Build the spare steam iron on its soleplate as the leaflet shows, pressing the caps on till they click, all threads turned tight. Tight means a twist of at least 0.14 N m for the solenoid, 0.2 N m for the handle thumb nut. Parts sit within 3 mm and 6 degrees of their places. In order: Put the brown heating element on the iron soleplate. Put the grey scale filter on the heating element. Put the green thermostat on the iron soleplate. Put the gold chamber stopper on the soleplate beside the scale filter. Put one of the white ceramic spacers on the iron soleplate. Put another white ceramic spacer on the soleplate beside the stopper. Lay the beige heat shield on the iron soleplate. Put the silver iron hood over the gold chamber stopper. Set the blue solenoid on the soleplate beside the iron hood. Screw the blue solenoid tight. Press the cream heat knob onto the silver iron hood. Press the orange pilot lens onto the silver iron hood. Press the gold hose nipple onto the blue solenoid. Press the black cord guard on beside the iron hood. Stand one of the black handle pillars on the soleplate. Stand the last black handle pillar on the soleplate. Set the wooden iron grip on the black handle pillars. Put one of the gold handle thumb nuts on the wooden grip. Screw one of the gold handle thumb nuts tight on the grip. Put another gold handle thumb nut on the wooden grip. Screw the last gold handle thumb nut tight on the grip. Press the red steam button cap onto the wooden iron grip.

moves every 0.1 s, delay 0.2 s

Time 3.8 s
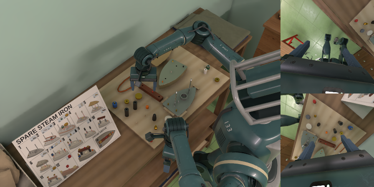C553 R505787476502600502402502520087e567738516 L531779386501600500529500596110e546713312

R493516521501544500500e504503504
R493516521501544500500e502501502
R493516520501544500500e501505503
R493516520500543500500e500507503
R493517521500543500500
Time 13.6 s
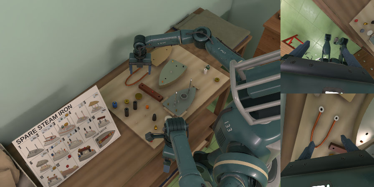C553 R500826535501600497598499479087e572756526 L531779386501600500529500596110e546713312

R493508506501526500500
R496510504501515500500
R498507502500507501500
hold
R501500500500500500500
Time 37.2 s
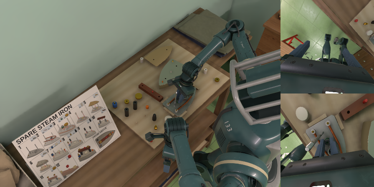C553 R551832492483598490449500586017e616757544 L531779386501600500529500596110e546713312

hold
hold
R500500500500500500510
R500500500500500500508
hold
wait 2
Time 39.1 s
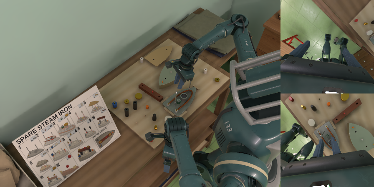C553 R544799493483598493463500593025e612746542 L531779386501600500529500596110e546713312

R479504505501515498500
R472509507500521497500e472492491
R463515508500527496500e463492487
R458521509500530496500
R458527509499531496500
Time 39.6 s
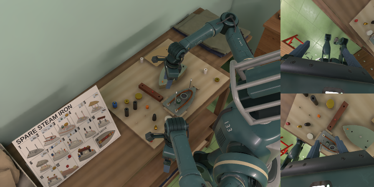C553 R530802497488599499500501600056e596742537 L531779386501600500529500596110e546713312

R460532508499530496500
R461535507499528496500
R464535507498526497500
R468532506498523498500
R479526504499516499500
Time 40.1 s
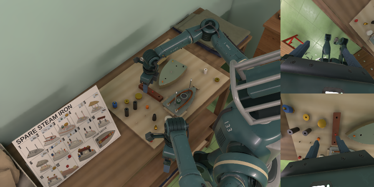C553 R507818501498600501554500584056e575749527 L531779386501600500529500596110e546713312

R490519502500507500500
R497511500500502500500
hold
R500500500
hold
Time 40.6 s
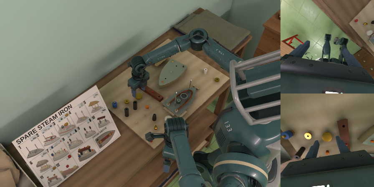C553 R499829502500600499570500572056e569754523 L531779386501600500529500596110e546713312

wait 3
R500507500
R500515500
R500517501
R499515500500501501469
R500509500
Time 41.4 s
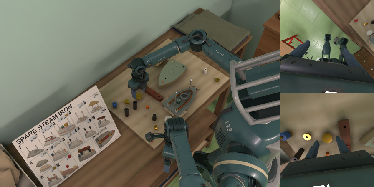C553 R499833502500600499569500572056e568756522 L531779386501600500529500596110e546713312

R500503500500500500500
R500501500
hold
hold
R501493500e501491500
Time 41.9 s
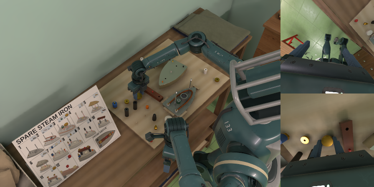C553 R499836502500600499570501571036e568758522 L531779386501600500529500596110e546713312

R503484499500502500500e503488502
R511476499500509500500
R524475499500517500500
R537482498500527500500
R548490497500535500500
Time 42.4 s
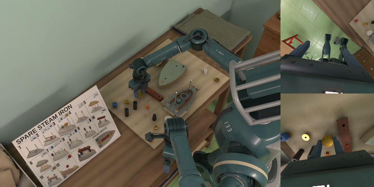C553 R503828502499600499577501564036e573751526 L531779385501600500529500596110e546713312

R552493496499538499500
R553494496499539499500
R553494497500540499500e541493517
R551495497500538499500
R545495496500534499500
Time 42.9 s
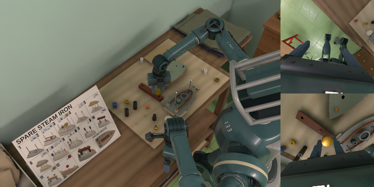C553 R530823500499600500600501501036e595746538 L531779386501600500529500596110e546713312

R537497497500528500500
R524503499499518500500
R512509500499509499500
R505507500
R501502500
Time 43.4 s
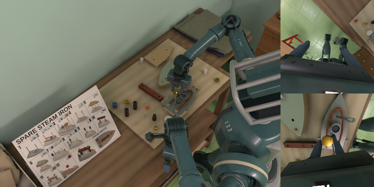C553 R550823499498600499588501453036e609749542 L531779386501600500529500596110e546713312

hold
hold
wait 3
R506501500
R513502501500501500500e512509502
R518503502e518512503
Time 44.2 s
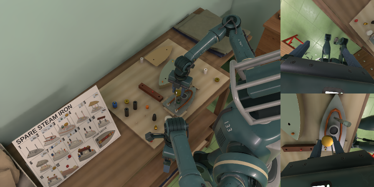C553 R550824499499600500588501452036e610749542 L531779386501600500529500596110e546713312

R518505502
R513507501501500500500
R506508500
R502508500
R501507500
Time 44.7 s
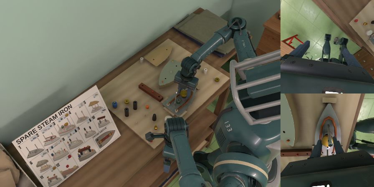C553 R558827500499600501587501451036e617754544 L531779386501600500529500596110e546713312

R500504500
hold
hold
R500505500
R500509500
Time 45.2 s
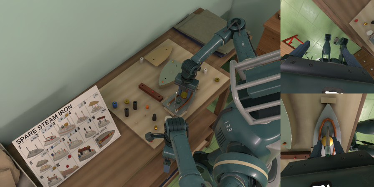C553 R559830500499600501587501451036e616754544 L531779386501600500529500596110e546713312

R500511500
R500514500e499508501
Re500509501
hold
R500513500499500500500
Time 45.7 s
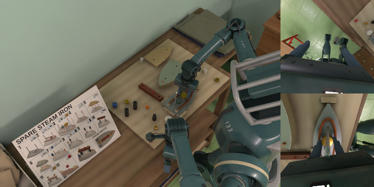C553 R559830500499600501587502451036e616756544 L532779385501600500529500596110e546713312

hold
hold
R500506500
R500500500
R500498500
hold
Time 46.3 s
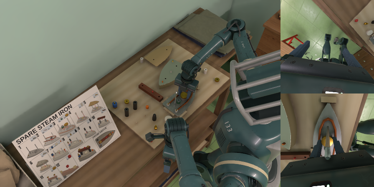C553 R559831500499600501587501451036e617756544 L531779386501600500529500596110e546713312

hold
hold
hold
R500501500500500500510
R500502500500500500509
hold
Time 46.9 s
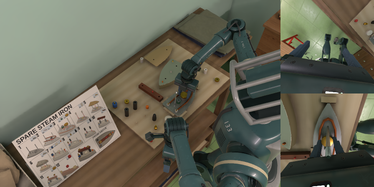C553 R559830500499600500587501451039e617756544 L531779386501600500529500596110e546713312

hold
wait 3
R500491500
R499482502
R493475508500498500500
R485471515501497499500
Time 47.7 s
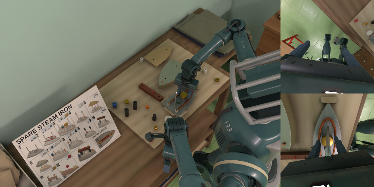C553 R558828500499600500587501451045e618755544 L531779386501600500529500596110e546713312

R476479526502495499500
R468490535502492499491
R463496539502491499500e479491497
R463498539503492499500
R463498540503492500500
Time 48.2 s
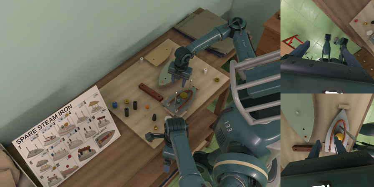C553 R546817513500600502592501460041e612751543 L531779386501600500529500596110e546713312

R463499540503491500500
R462498540503491500500
R462499540503490500500
R464500541505485501500
R466502540507478502500
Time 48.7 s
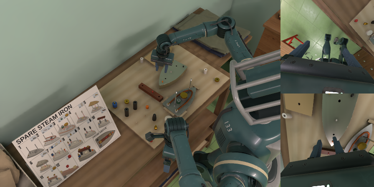C553 R523816537501600507598501478036e597750539 L531779386501600500529500596110e546713312

R472504537509469505500e487502495
R479506532511461507500e501503501
R484507527512457508500e511504505
R487508522512457508500e515507507
R489508520512457508500
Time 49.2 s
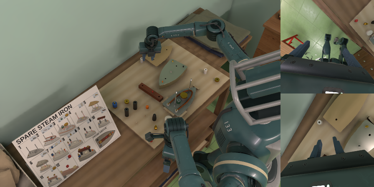C553 R510817555486597518595508531036e592752537 L531779386501600500529500596110e546713312

R490507518512458508500
R491507516511460507500
R492508514510465506500
R494510510507476505500
R497511505504486503500
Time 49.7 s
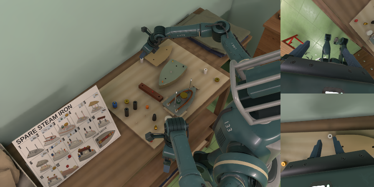C553 R504822565458589516543504590036e599758541 L531779386501600500529500596110e546713312

R499507502502493501500
hold
hold
hold
hold
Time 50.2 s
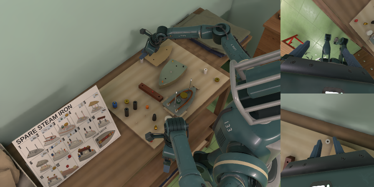C553 R503825567452587512525500597036e600760541 L531779386501600500529500596110e546713312

R500501500
hold
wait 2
R500507499
R500515499
R500517500
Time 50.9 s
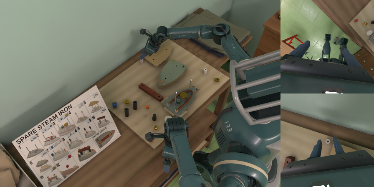C553 R503826567452587512525500597036e599761541 L531779386501600500529500596110e546713312

R500515500500500500476
R500509500
R500504500
hold
hold
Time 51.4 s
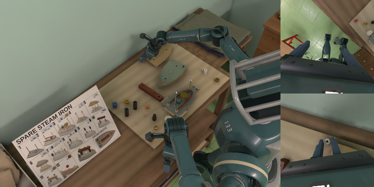C553 R503833567452587512525500597017e598764540 L531779386501600500529500596110e546713312

hold
R500492500
R500484499
R503477495500498500500
R506474489500496500500
R513477477500491500500
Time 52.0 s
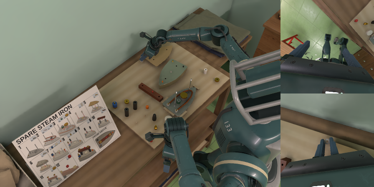C553 R503828566452587512524500597017e600761541 L531779386501600500529500596110e546713312

R519482465500486500500
R523484460499484500500e530492504
R524484457499483500500
R525484455500482500500
R526483455500482500500
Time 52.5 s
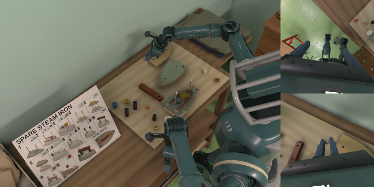C553 R512817550450586501502500600017e615757544 L531779386501600500529500596110e546713312

R525483456499483499500
R525484456499483499500
R525484456500482500500
R526483456500482500500
R526483455499482499500
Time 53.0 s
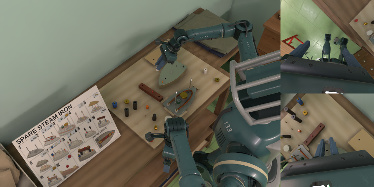C553 R526808526452587485470499595017e628758544 L531779386501600500529500596110e546713312

R526484456499482499500
R525484456500483500500
R525484458500483500500
R522486463499485499500
R517490471499489499500
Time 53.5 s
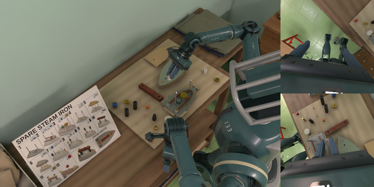C553 R542797500460587470438498578017e634758543 L531779386501600500529500596110e546713312

R510499482499493500500
R505507491500496500500
hold
R501502499
hold
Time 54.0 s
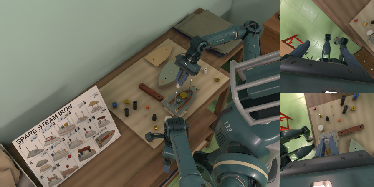C553 R548797491465587465429499570017e634758543 L531779386501600500529500596110e546713312

hold
hold
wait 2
R497501496
R494503491499499500500
R494505489
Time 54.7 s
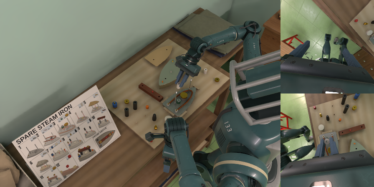C553 R547797490465587465429499570017e633758543 L531779386501600500529500596110e546713312

R496507492
R498509495
R500510499e499499499
R500510500e501499500
R500509500e501500500
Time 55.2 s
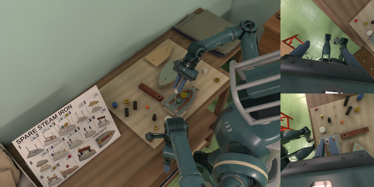C553 R545802486465587464428500569017e629757544 L531779386501600500529500596110e546713312

R500506500
hold
hold
R500503502
R499502502
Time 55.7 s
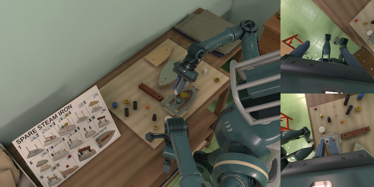C553 R545803486464586464428499569017e630757544 L531779385501600500529500596110e546713312

R497500502
R497499501
R497499500
R498499499
R500499499
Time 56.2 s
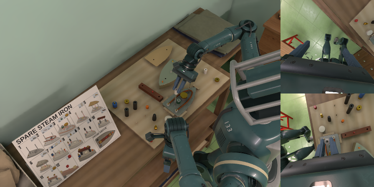C553 R545803486466587464428500569016e629757544 L531779386501600500529500596110e546713312

R501499500
R501500501
R501500502
R499500502
R498500502
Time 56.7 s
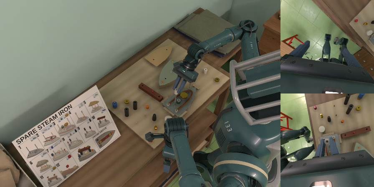C553 R545803486465587464428500569016e630757544 L531779386501600500529500596110e546713312

hold
R499501501
R499502501
R499502501
R499502501
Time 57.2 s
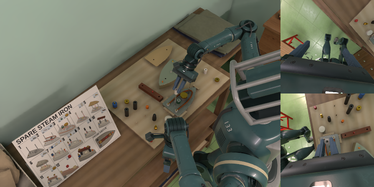C553 R545804486465587464428500569016e629757544 L531779386501600500529500596110e546713312

hold
hold
hold
R499506501
R499513501
R499521501
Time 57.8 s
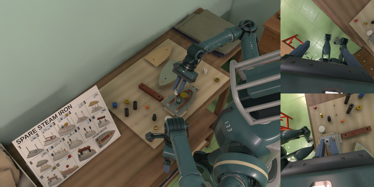C553 R545804486465587464428500569016e629758544 L531779386501600500529500596110e546713312

R499527501
R499532501
R499533501
R499531501
R500528501
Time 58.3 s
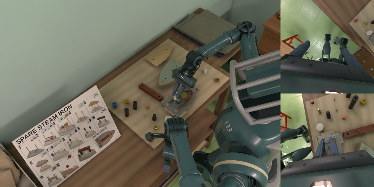C553 R545818486465587464428500569016e628760544 L531779386501600500529500596110e546713312

R500522501
R500515501
R500508501
hold
hold
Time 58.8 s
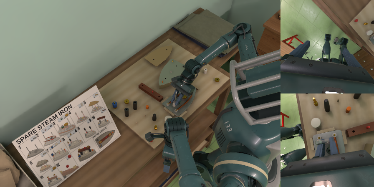C553 R545830487465587464428500569016e626762544 L531779385501600500529500596110e546713312

R500500501500500500510
R500500501500500500509
hold
R500499499
hold
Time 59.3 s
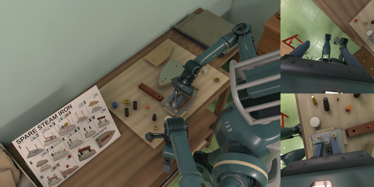C553 R545831487465587464428500569025e626762544 L531779386501600500529500596110e546713312

hold
hold
R500492500
R500483500
R500471500
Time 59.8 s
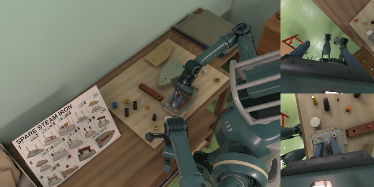C553 R545829487465587464428500569025e626762544 L531779386501600500529500596110e546713312

R499460500
R500454500
R501453501
R505461506
R511473513500498499500
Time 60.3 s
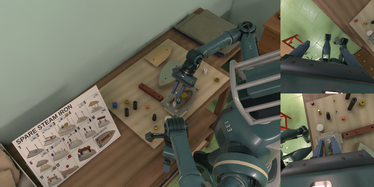C553 R545807487465587464428500569025e630759544 L531779386501600500529500596110e546713312

R519485524500497500500
R526495533500496500511
R531500538500495500500e542514488 Le500500500
R532502539500495500500
R532505540500495500500
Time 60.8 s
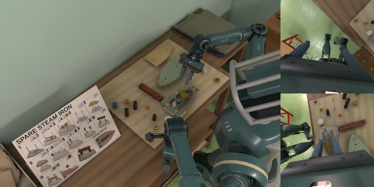C553 R557799501467587462424500565036e647762540 L531779386501600500529500596110e546713312

R532509540500495499500
R531512539501495499500
R530515538501495499500e518510488
R530518538501495500500
R530521538501495500500
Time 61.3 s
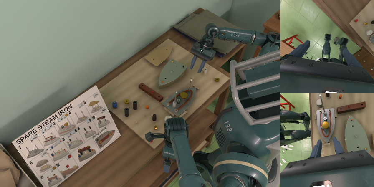C553 R575804523471587459418500557036e663769532 L531779386501600500529500596110e546713312

R529523536500495499500
R528524535500496499500e506503495
R524527530501496500500e504505496
R518528522501497500500
R510525513
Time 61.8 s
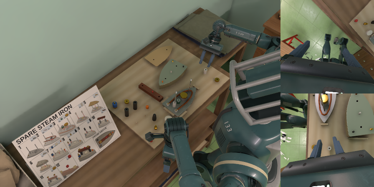C553 R590817542475586457413500550036e668771528 L531779386501600500529500596110e546713312

R503519505
R500510501
hold
hold
hold
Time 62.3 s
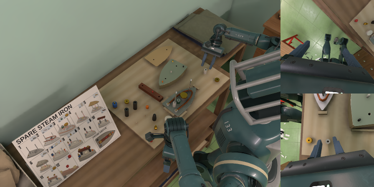C553 R593826546476587457413500549036e668770528 L531779386501600500529500596110e546713312

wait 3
R501507500
R501514500
R500516500
R500514500500499500477
R500509500
